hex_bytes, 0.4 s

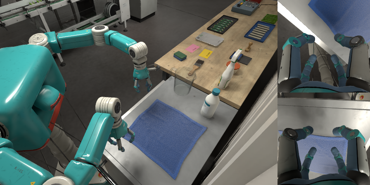R -91 680 342, 14 98 -13, -7 14 99, 56, tips 0 -37 123, 33 0 123, 0 33 123, -33 0 123. L 1 663 648, 9 98 -17, 76 -18 -62, 56, tips 0 37 124, 32 0 123, 0 -32 123, -32 0 123. Camera 1773, -2 73 68, 100 3 0

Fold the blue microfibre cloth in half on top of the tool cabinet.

7A9A1C88587C7777EDC648009007C271C8007B480071C7B48E48007B493B91F92E74A8054B8A7D8007A87F982D8008018007D38017D3800801
